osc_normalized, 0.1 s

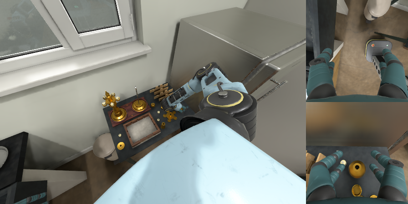R 278 -531 73, -16 -76 -63, -98 21 0, 63, tips 18 -40 131, 19 39 131, -19 39 131, -19 -39 131. L 338 393 210, 0 0 -100, 0 -100 0, 112, tips 19 66 131, 19 -66 131, -19 -66 131, -19 66 131. Base. Head -43 55. Camera 105 -49 765, 42 -39 -82, -68 -73 0

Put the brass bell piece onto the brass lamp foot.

[0.000, 0.002, -0.048, 0.000, 0.000, 0.000, -0.13, 0.000, 0.000, 0.000, 0.000, 0.000, 0.000, 0.000, 0.000, 0.000, 0.000, 0.000, 0.000, 0.000, 0.000, 0.000, 0.000, 0.000, 0.000, -1.00, 0.000, 0.000, 0.000, 0.000, 0.000, 0.000, 0.000, 0.000, 0.000, 0.000, 0.000, 0.000, 0.000, 0.000, 0.000, 0.000, 0.000]
